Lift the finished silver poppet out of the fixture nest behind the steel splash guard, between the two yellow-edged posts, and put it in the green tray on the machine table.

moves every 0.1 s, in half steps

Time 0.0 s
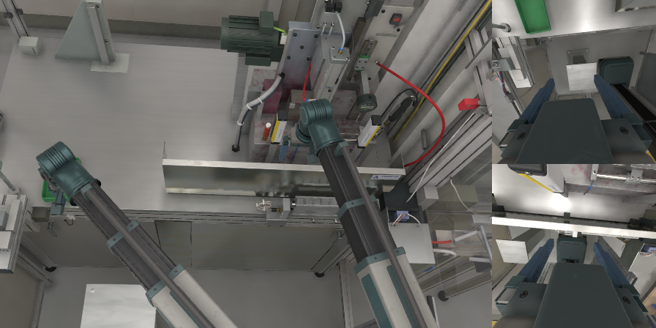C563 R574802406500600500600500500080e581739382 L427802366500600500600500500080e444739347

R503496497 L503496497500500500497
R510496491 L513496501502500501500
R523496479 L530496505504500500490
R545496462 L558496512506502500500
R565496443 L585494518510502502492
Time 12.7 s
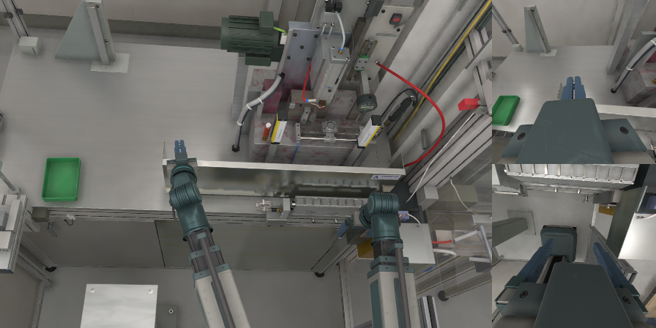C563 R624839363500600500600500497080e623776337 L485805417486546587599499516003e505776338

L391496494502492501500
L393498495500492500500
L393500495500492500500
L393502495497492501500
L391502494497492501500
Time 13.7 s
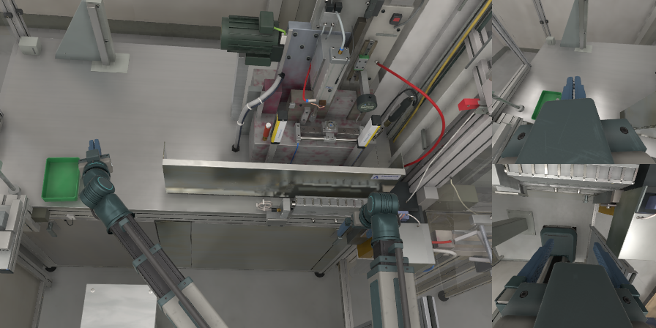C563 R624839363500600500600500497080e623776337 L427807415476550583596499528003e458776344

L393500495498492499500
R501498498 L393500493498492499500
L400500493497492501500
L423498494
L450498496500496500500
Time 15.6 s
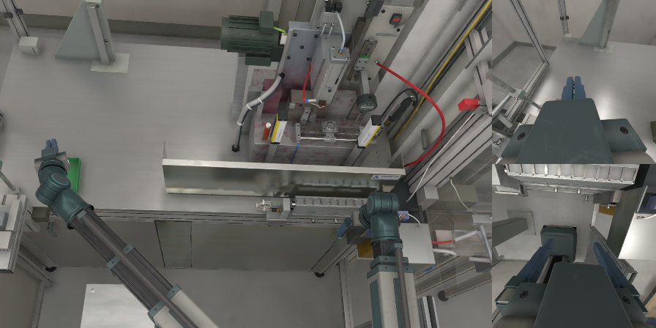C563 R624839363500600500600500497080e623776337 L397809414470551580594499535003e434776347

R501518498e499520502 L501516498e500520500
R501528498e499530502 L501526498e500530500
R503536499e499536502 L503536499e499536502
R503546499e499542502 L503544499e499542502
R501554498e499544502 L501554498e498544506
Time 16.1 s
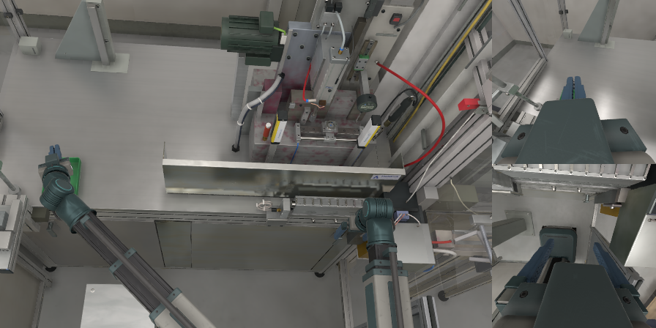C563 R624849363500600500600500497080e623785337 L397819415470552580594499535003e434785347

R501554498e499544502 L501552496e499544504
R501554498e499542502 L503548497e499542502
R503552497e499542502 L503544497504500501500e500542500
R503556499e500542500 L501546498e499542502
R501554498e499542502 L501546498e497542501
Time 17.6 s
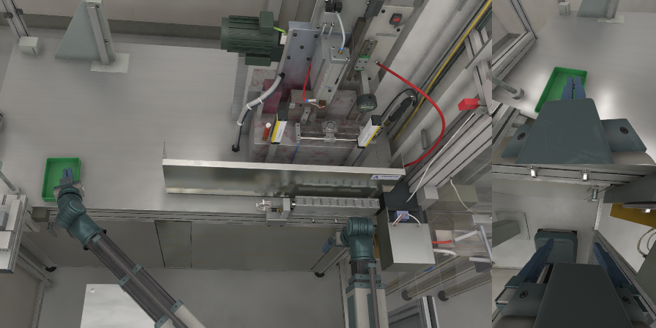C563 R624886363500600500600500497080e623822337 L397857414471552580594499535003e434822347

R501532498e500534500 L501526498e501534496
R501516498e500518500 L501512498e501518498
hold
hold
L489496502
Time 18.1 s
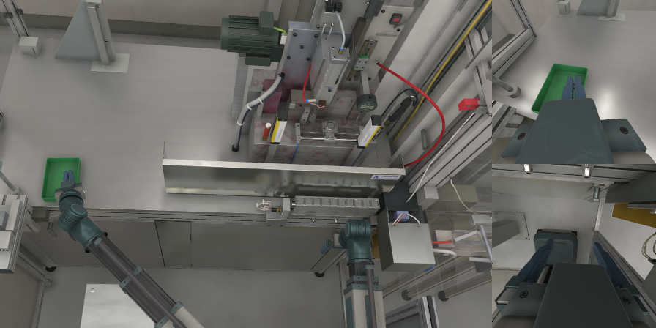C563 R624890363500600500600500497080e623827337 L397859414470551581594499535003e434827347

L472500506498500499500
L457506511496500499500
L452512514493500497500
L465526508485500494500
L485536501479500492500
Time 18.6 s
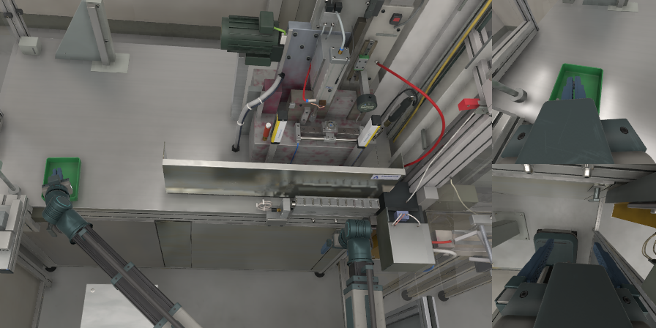C563 R623890363500600500600500497080e623827337 L387865418473559576594499535003e423827352

L499538497477500493500
L501536498477500493500
L501528498481500493500
L503520499487500495500
L503510499491500496500
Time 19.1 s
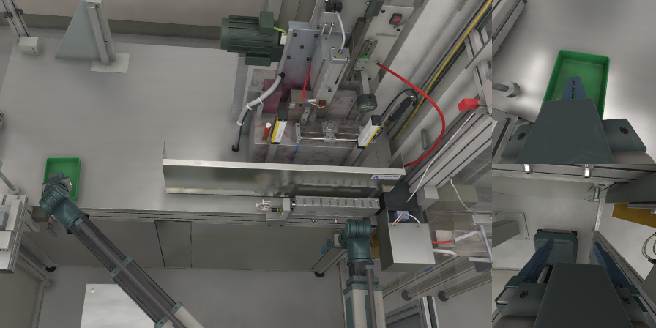C563 R624890363500600500600500497080e623827337 L387873418476573564594500535003e420827359

L503504499
L503498499498500499500
hold
hold
L503498499500500500527
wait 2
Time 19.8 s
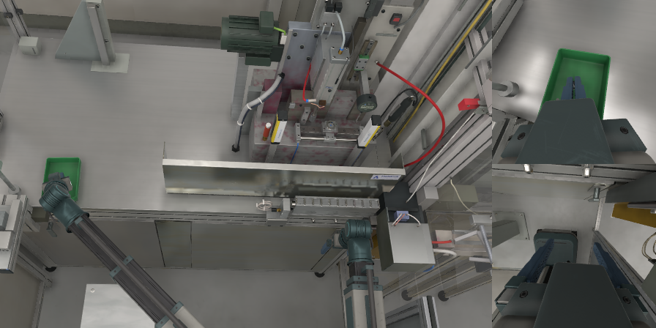C563 R624890363500600500600500497080e623827337 L387874418477574563594500535010e419827360

hold
hold
hold
L501492498504500501500
L501484496507500503500
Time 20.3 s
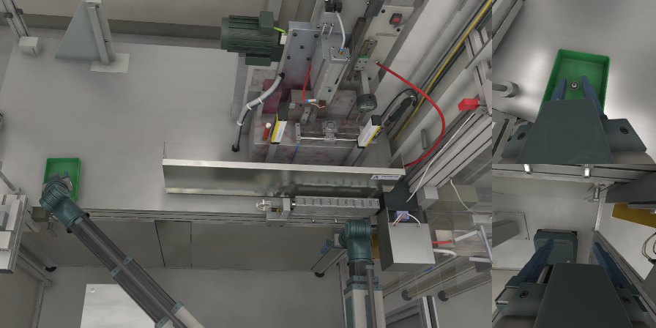C563 R624890363500600500600500497080e623827337 L387873418476573564594500535030e419827360

L502472494515500506500
L505458493522500509500
L509448478526500510500
L517446455526500510500
L524448438526500510500
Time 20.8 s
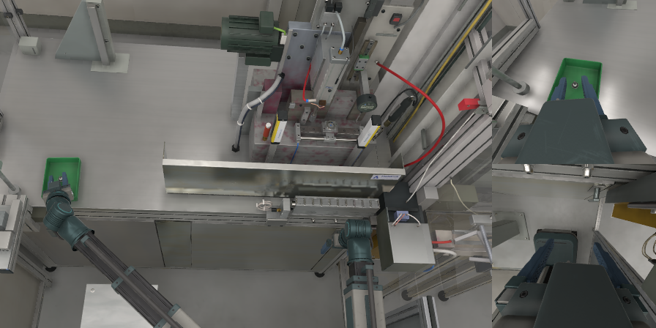C563 R624890363500600500600500497080e623827337 L389862411471555578594500535030e425827348

L526448433524500509500
L524454438521500508500
L519466456515500506500
R503498499 L510478474509500504500
L504488489
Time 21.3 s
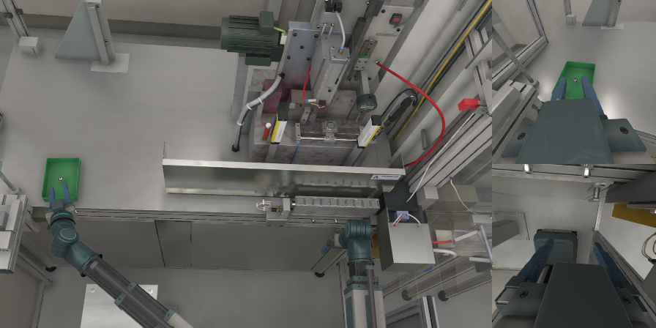C563 R624890363500600500600500497080e623827337 L394854399468542585594500535030e433827330

hold
hold
hold
hold
hold
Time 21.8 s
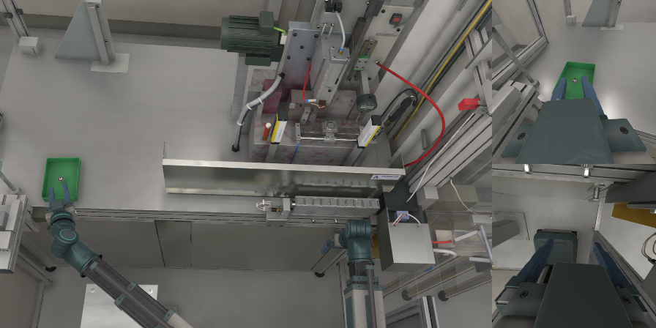C563 R624890363500600500600500497080e623827337 L394854399468542585594500535030e433827330

hold
hold
hold
hold
hold
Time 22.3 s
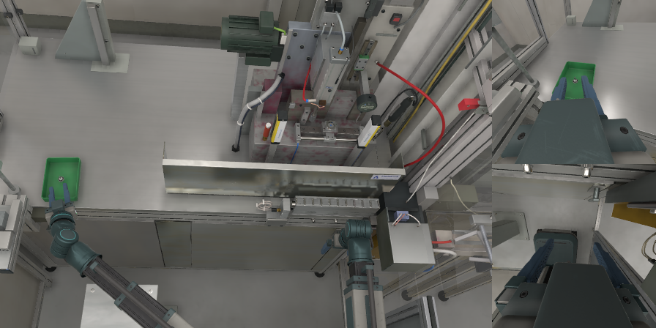C563 R624890363500600500600500497080e623827337 L394854399468542585594500535030e433827330

done
